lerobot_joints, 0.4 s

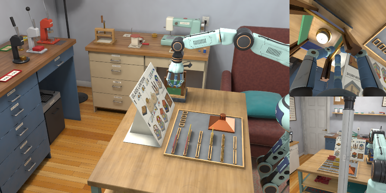R joints 2 60 40 1 73 -93, 692 -24 970, 3 1 -100, -2 100 1, 18, tips 0 -17 146, 14 8 146, -14 8 146. Torso joints 306. Base. Camera 560 1626 1780, 17 -86 -48, -98 -19 0
{"j1.pos": 2.2, "j2.pos": 59.5, "j3.pos": 40.3, "j4.pos": 0.8, "j5.pos": 72.8, "j6.pos": -93.4, "grip.pos": 12, "thumb_x.pos": 0.0, "thumb_y.pos": -17.3, "thumb_z.pos": 146.3, "index_x.pos": 14.3, "index_y.pos": 8.4, "index_z.pos": 146.3, "middle_x.pos": -14.3, "middle_y.pos": 8.4, "middle_z.pos": 146.0, "t1.pos": 305.7, "forward.pos": 0.0, "left.pos": 0.0, "turn_left.pos": 0.0}

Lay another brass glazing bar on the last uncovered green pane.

{"j1.pos": 2.0, "j2.pos": 56.2, "j3.pos": 36.9, "j4.pos": 0.4, "j5.pos": 79.0, "j6.pos": -92.6, "grip.pos": 14, "thumb_x.pos": 0.0, "thumb_y.pos": -18.3, "thumb_z.pos": 146.3, "index_x.pos": 15.5, "index_y.pos": 8.8, "index_z.pos": 146.3, "middle_x.pos": -15.5, "middle_y.pos": 9.3, "middle_z.pos": 146.1, "t1.pos": 305.7, "forward.pos": -0.1, "left.pos": 0.0, "turn_left.pos": 0.0}
